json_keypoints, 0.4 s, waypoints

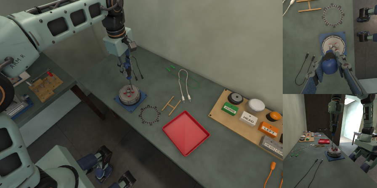R 555 100 254, 0 -1 -100, -98 -17 0, 31. Base. Camera 316 -253 689, 35 41 -84, 66 -75 -9
{"arm": {"points": [554.5, 101.5, 373.9, 579.5, 104.3, 253.9, 529.6, 95.5, 254.0]}, "base": [0.0, 0.0, 0.000]}

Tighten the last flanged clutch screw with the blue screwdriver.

{"arm": {"points": [551.9, 99.1, 375.0, 562.3, 117.6, 254.9, 544.6, 78.8, 255.0]}}
